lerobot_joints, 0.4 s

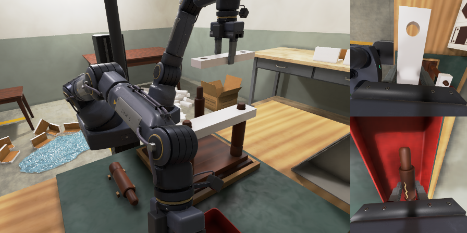R joints -11 74 -24 27 -15 60 -80, 776 -208 56, 39 -24 -89, 92 4 39, 35. L joints -3 9 13 82 -22 95 -75, 415 234 312, 0 0 -100, 100 -1 0, 54. Torso joints 522. Base. Camera 953 -308 458, -77 47 -44, 54 84 -3
{"right_j1.pos": -11.2, "right_j2.pos": 74.1, "right_j3.pos": -23.7, "right_j4.pos": 27.3, "right_j5.pos": -15.3, "right_j6.pos": 59.9, "right_j7.pos": -79.6, "right_grip.pos": 31, "left_j1.pos": -3.3, "left_j2.pos": 8.7, "left_j3.pos": 12.8, "left_j4.pos": 81.7, "left_j5.pos": -21.5, "left_j6.pos": 95.0, "left_j7.pos": -75.4, "left_grip.pos": 49, "t1.pos": 521.9, "forward.pos": 0.0, "left.pos": 0.0, "turn_left.pos": 0.0}

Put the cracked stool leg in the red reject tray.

{"right_j1.pos": -11.2, "right_j2.pos": 74.3, "right_j3.pos": -23.7, "right_j4.pos": 27.6, "right_j5.pos": -15.3, "right_j6.pos": 59.4, "right_j7.pos": -79.4, "right_grip.pos": 41, "left_j1.pos": -3.3, "left_j2.pos": 8.7, "left_j3.pos": 12.8, "left_j4.pos": 81.7, "left_j5.pos": -21.5, "left_j6.pos": 95.0, "left_j7.pos": -75.4, "left_grip.pos": 45, "t1.pos": 521.9, "forward.pos": 0.0, "left.pos": 0.0, "turn_left.pos": 0.0}
